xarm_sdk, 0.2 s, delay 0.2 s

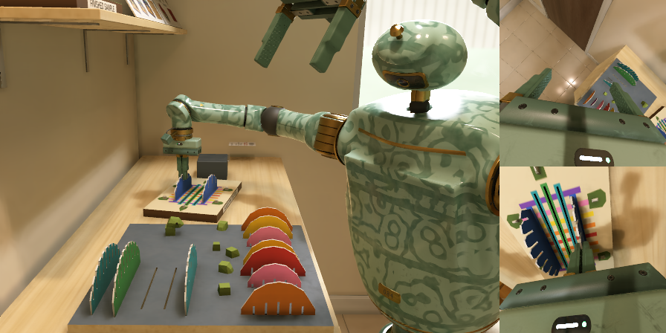R 319 -717 83, 0 1 -100, 74 -67 -1, 2. L 522 107 473, 53 0 -85, 0 -100 0, 110. Base. Camera 876 589 490, -51 -82 -26, -85 52 2
right.set_servo_cartesian([318.9, -717.0, 82.7, -179.7, -0.1, 47.6])
right.set_gripper_position(17)
left.set_servo_cartesian([521.7, 106.7, 473.2, -179.8, -32.0, 0.0])
left.set_gripper_position(850)
base.move(0.0, 0.0, 0.0)

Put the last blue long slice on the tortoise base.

right.set_servo_cartesian([319.4, -717.2, 81.9, -179.6, -0.1, 47.5])
right.set_gripper_position(125)
left.set_servo_cartesian([521.9, 106.8, 473.1, -179.8, -32.0, 0.0])
base.move(0.0, 0.1, 0.0)
